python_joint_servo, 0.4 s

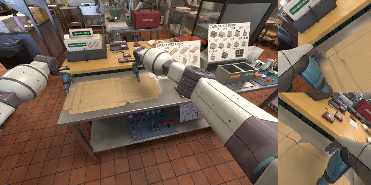R joints 94 16 -73 40 58 -60 24, 1009 -163 42, -14 -4 -99, 99 2 -14, 119, tips 21 -14 152, 30 130 154, 6 130 154. L joints 84 34 -53 56 51 -67 16, 953 366 59, -15 2 -99, -99 -3 14, 119, tips 21 14 152, 30 -130 154, 6 -130 154. Torso joints 498. Base. Head -11 42. Camera 186 -16 612, 72 -15 -67, -20 -98 0
right.servo_j([1.647, 0.281, -1.280, 0.692, 1.010, -1.039, 0.415])
right.gripper.move(0.119)
right.move_thumb(0.021, -0.014, 0.152)
right.move_index(0.030, 0.130, 0.154)
right.move_middle(0.006, 0.130, 0.154)
left.servo_j([1.468, 0.588, -0.925, 0.971, 0.887, -1.168, 0.287])
left.gripper.move(0.119)
left.move_thumb(0.021, 0.014, 0.152)
left.move_index(0.030, -0.130, 0.154)
left.move_middle(0.006, -0.130, 0.154)
torso.move(0.498)
base.move(0.000, 0.000, 0.000)
head.move(-0.200, 0.740)

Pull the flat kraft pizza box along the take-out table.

right.servo_j([1.636, 0.244, -1.273, 0.614, 1.009, -0.998, 0.381])
right.move_middle(0.006, 0.130, 0.155)
left.servo_j([1.459, 0.546, -0.926, 0.880, 0.869, -1.103, 0.252])
left.move_thumb(0.021, 0.013, 0.152)
